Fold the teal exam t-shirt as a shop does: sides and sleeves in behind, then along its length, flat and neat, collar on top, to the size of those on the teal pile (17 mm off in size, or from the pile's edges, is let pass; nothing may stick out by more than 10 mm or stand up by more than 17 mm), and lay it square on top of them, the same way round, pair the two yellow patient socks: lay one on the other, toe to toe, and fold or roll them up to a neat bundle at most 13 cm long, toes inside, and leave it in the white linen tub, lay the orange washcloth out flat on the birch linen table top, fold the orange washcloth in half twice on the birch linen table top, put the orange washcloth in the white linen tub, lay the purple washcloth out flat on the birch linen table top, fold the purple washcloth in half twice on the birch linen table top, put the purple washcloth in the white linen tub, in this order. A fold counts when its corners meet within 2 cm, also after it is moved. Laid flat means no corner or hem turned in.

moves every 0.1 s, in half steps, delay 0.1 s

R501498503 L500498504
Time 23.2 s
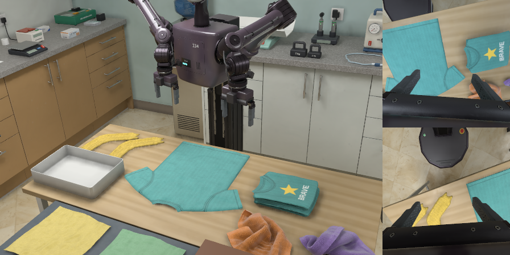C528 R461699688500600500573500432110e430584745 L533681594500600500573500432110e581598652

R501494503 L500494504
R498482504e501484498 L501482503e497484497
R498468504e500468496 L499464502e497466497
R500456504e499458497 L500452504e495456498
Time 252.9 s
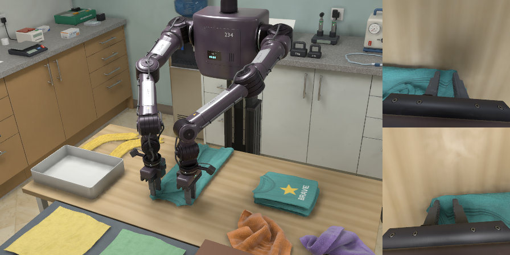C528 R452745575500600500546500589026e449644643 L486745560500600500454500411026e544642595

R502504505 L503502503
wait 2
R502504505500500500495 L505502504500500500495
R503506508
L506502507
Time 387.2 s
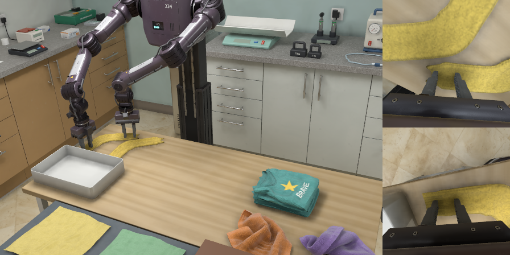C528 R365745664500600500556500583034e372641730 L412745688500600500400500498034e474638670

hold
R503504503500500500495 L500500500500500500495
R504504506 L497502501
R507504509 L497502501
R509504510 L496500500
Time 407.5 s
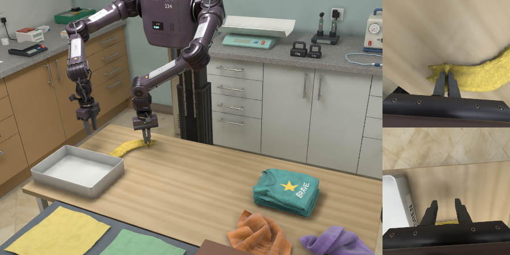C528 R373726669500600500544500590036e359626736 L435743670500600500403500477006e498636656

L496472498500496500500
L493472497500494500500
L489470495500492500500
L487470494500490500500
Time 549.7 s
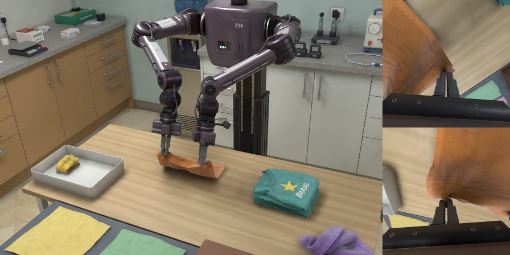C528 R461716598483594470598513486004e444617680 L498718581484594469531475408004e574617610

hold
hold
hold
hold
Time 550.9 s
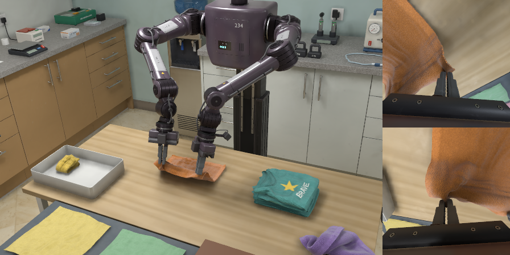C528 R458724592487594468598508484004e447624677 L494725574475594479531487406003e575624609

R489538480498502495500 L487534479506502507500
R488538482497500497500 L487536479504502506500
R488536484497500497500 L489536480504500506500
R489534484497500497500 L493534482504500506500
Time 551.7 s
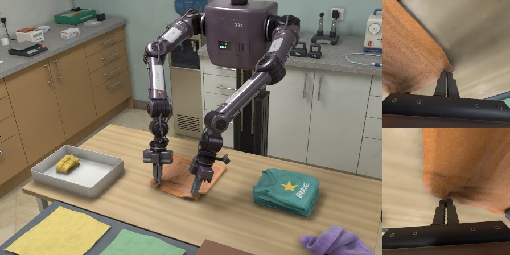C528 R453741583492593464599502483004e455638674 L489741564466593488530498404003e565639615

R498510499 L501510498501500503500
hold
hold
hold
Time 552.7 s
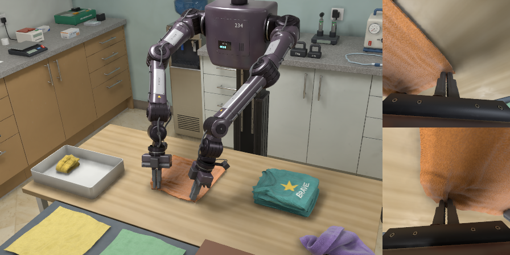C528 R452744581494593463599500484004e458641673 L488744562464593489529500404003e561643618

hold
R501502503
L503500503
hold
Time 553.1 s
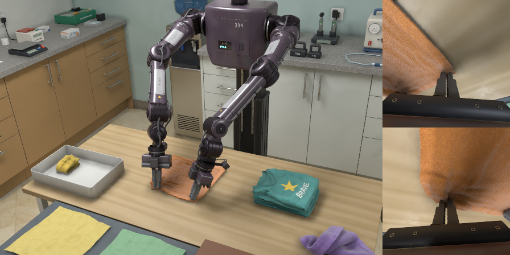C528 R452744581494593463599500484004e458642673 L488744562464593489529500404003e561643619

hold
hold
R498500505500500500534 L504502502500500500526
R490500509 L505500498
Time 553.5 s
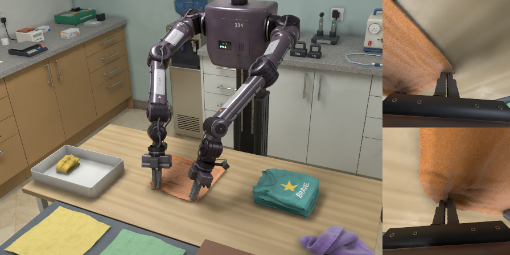C528 R452744581494593463599500484004e458642673 L487744562464593489529500404003e560644619

R483500510 L508500492
R480500511 L510500491
R485500509 L509500495
R495500507
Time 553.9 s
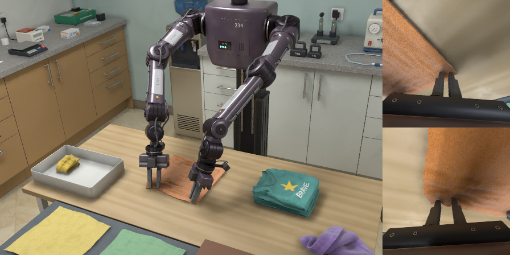C528 R449744582494593463599500484029e456641674 L488744560464593489529500404016e558645621

hold
hold
hold
hold
R502490505500498500500 L506490507
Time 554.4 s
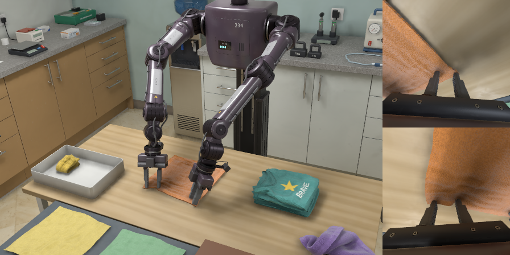C528 R448744583494593463599500484038e456641674 L488744559464593489529500404028e557646622

R502482505502496501500 L508480508501500498500
R499474506503496499500 L509472508
R501468507503492499500 L508468512499502497500
R501470512504484500500 L511468514500502496500
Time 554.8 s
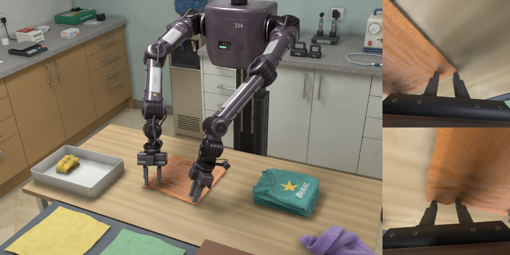C528 R448741583495593464599500486038e454639675 L488742559465593489529500404029e560642619

R502472516506478501500 L512472518503500493500
R501474522508472501500 L515474522504498491500
R503476528510468502500 L515474526502500490500
R503480534511470500500 L518478528502500490500
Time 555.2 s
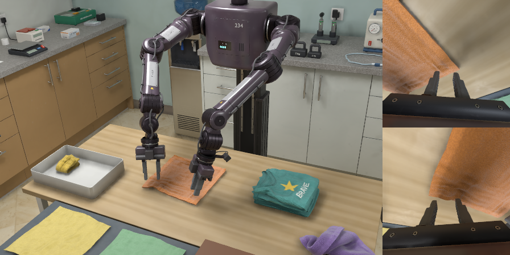C528 R448735586500595468600501503038e451634676 L490736562470595491529500404029e563636615

R504482537509472500500 L518480530503500493500
R504484535506476501500 L517484527502500495500
R502490531506480501500 L514486523502500495500
R503494519504488500500 L511494516
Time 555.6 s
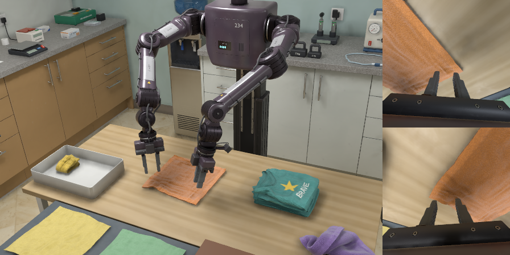C528 R449732592506597475597500524038e447629678 L493731568475597492529500404029e567632613

hold
hold
hold
hold
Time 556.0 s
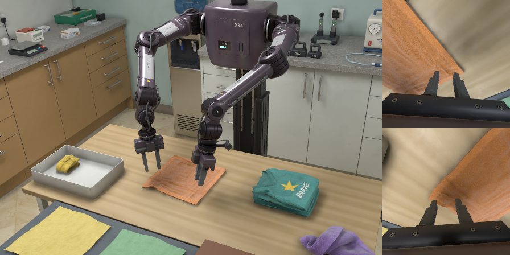C528 R449731594507597477596500529038e447628678 L494731569477597493529500404029e568631612

B506500500
B516500500
B523500500
L498504495 B523500500
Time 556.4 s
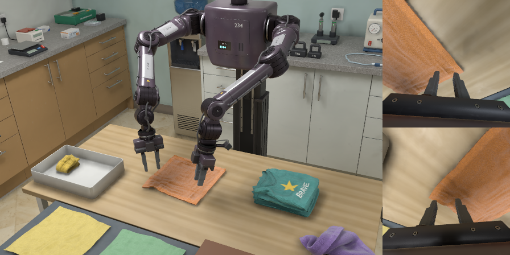C528 R448730593507597477596500529038e445628675 L494730567476597492529500404029e567631610

B517500500
hold
hold
hold
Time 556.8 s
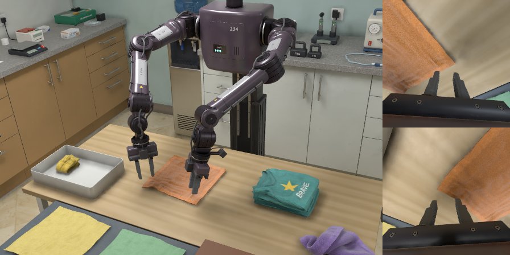C528 R443732584508597478596499529038e441628669 L489732558477597493529500404029e563631603

hold
hold
hold
hold
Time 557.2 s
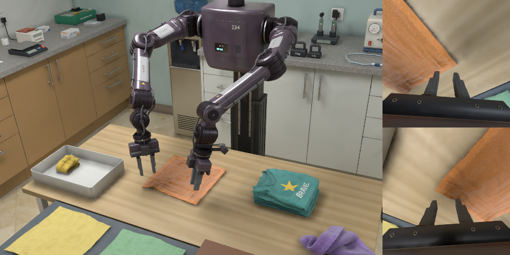C528 R445731586507597477596500529038e442628669 L490730561477597493529500404029e563631604

hold
hold
hold
R506510492
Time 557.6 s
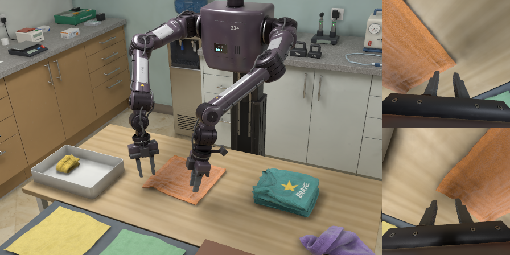C528 R444731586507597477596500529038e442628669 L490731560477597493529500404029e564631603

R508524477
R510528476
R509524480499500502500
R507522490
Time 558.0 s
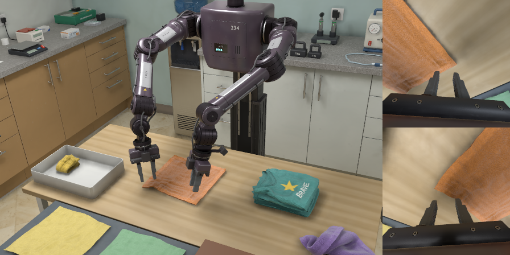C528 R445735582508597477596499529038e448632665 L490731560477597493529500404029e563631603

R503520499
R501520503
R500520504
R502518505
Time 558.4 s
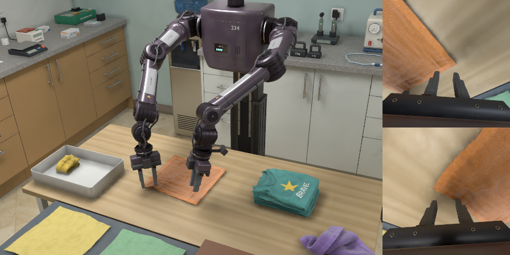C528 R446741579507597477596500529038e454637663 L490731560477597493529500404029e564631603

R500514504
R500506504
R498500505
R495498507
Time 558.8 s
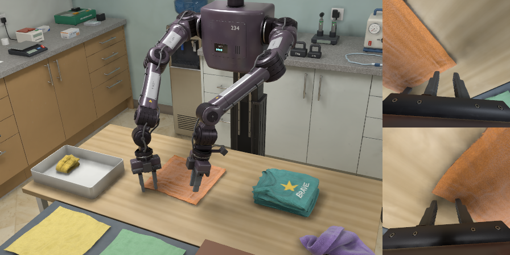C528 R446744579507597477596500529038e457641662 L490731560477597493529500404029e563631603

R494498508
R496490509
R497478512
R500468515
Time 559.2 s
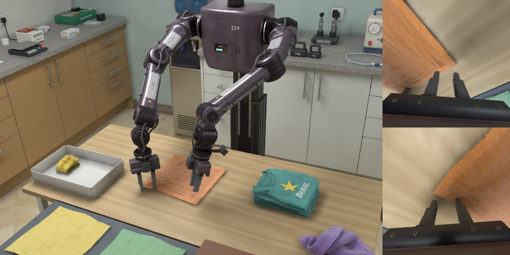C528 R445744579507597477596500529038e456641662 L490731560477597493529500404029e563631603

R504464517
R503466519
R503470519
R502474520
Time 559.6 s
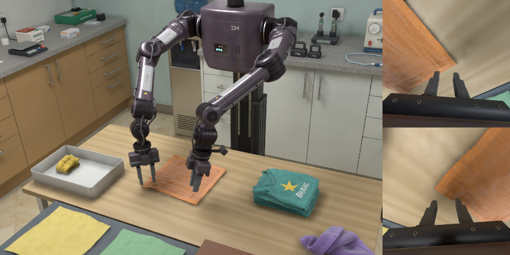C528 R444737582507597477596500529038e448634666 L490731560477597493529500404029e563631603

R500478520
R501484513
hold
hold
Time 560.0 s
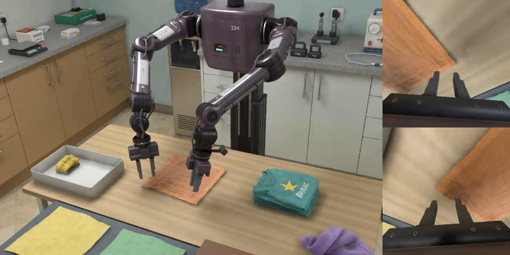C528 R444733585507597477596500529038e443630669 L490731560477597493529500404029e563631603

hold
hold
hold
R500498504
hold
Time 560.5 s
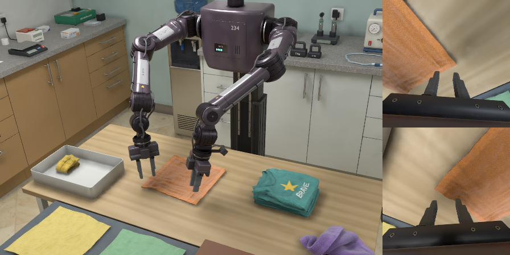C528 R444733585507597477596500529038e443630669 L490731560477597493529500404029e563631603

hold
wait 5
R501506503500500500495 L501506503
R501512503 L499514502
R503518503 L497520501
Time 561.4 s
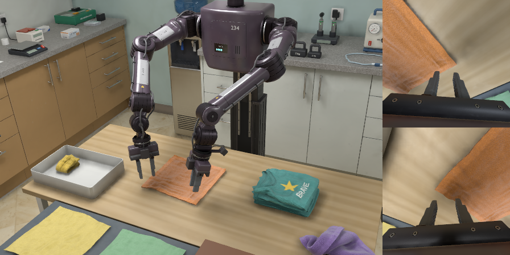C528 R444733585507597477596500529038e443630669 L490731560477597493529500404029e563631604

R501520503500500500495 L497522501
R501522503 L497526501
R503522503 L497526501
R502522505 L499526502
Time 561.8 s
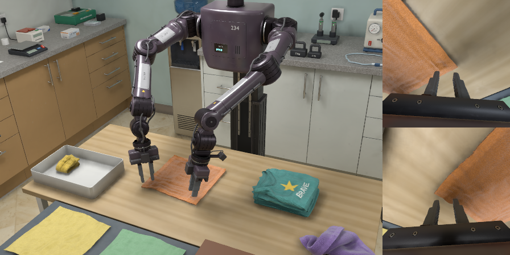C528 R444738585507597477596500529028e445634668 L488737560477597493529500404029e559635606

R500520504 L499524502
R501518503 L498522504
R501512503 L499516502
R502506505
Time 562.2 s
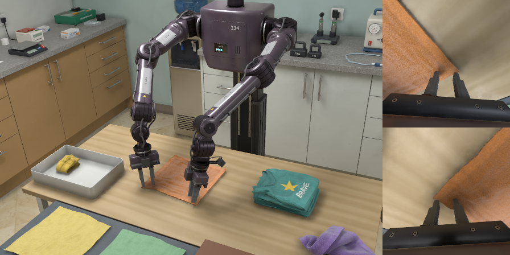C528 R444743584507597477596500529028e448637667 L487743559477597493529500404029e555640609

R500500504
hold
hold
L504498506
hold
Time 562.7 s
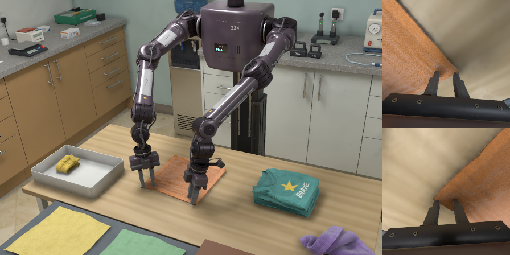C528 R444744584507597477596500529028e448638667 L487744559477597493529500404029e553641611

L506498507
L508498508
hold
hold
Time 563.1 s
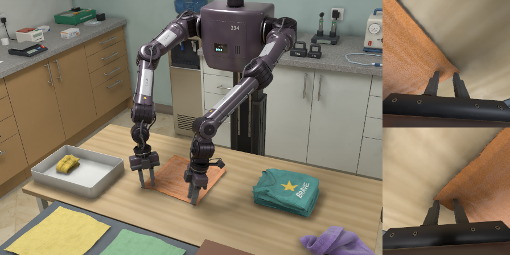C528 R444744584507597477596500529028e448638667 L487744559477597493529500404029e554641610

hold
L505498504
R503502503 L505500504
R503504503 L502502505
R503506503 L502502505
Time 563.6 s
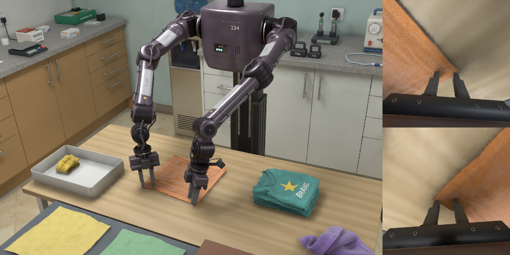C528 R444744584507597477596500529028e448638666 L487744559477597493529500404029e554642610

L502502505
R503504503 L505504504
hold
hold
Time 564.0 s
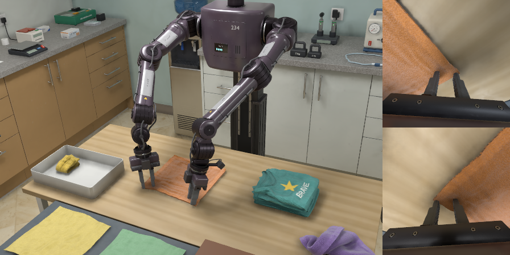C528 R444745584507597477596500529028e449639666 L487745559477597493529500404029e552643612

R503506503 L503504503
hold
hold
hold
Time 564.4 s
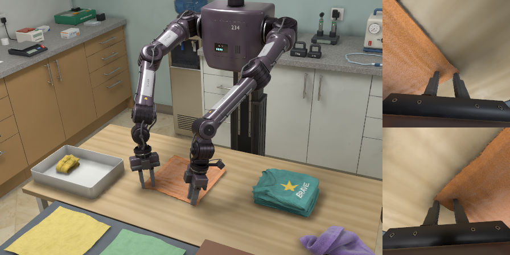C528 R444745584507597477596500529028e450639666 L487745559477597493529500404029e552643612

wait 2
R504506502500500500495 L504502506500500500495
R507506503 L503504508
R508506506 L502504510
R510506507 L501502512
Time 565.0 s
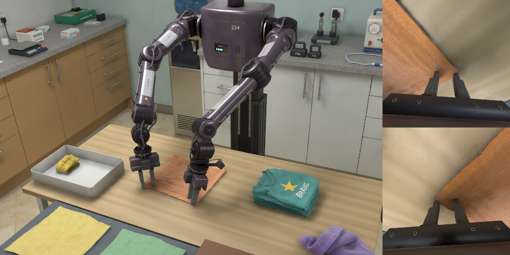C528 R444745584507597477596500529028e450639666 L487745559477597493529500404029e552643612

R510506507500500500495 L501504512
R510506507 L501504512500500500495
R510506507501500498495 L501502513
R510506507 L503504512500500500495
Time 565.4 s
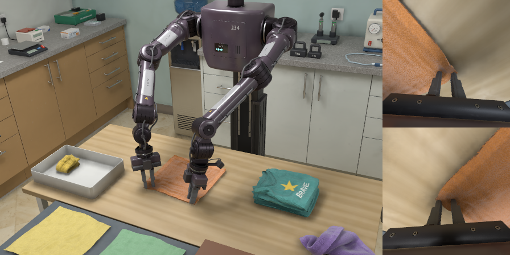C528 R445745584506597476596501529018e449639666 L486745561477597493529500404019e553642611

R510506507500500500496 L503504512
R512508507 L502504510500500500496
R509508508500498500497 L502506510
R508506508501498498500 L503506508500500500497
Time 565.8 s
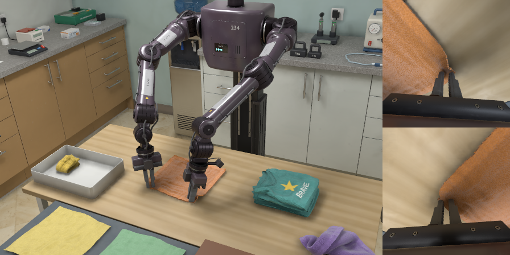C528 R446745585506597476596501528010e448639667 L486745562477597492529499404010e554642610

R504508506501500498497 L503504508
L504506506503500499497
L504506506
L504504506500500500500
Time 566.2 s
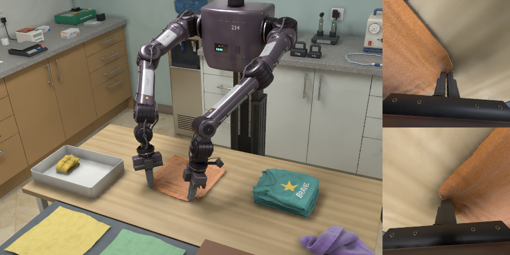C528 R447745585507597476596500529000e448639667 L486745562477597493529500404003e553642611

hold
hold
R502496505502500501537 L504504506501500498504
R504492506506500501500
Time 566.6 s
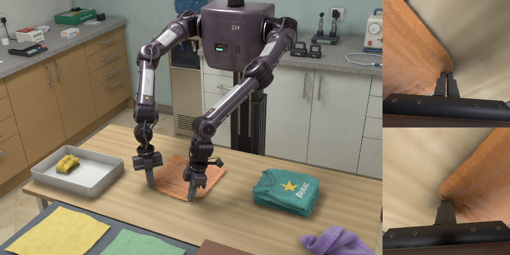C528 R447745585507597476596500529000e448639667 L486745562476597493529500404003e554642610

R504488506508500501500 L504504506500500500500
R502480505505500502500
R501474507505500502500
R501476507508500501500
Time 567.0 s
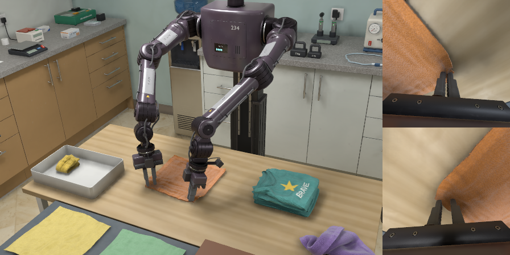C528 R447742585506598480596500529025e449637666 L486745562477597493529500404004e554642610

R502480505508500501500
R502484505
R502490505502500501500
hold
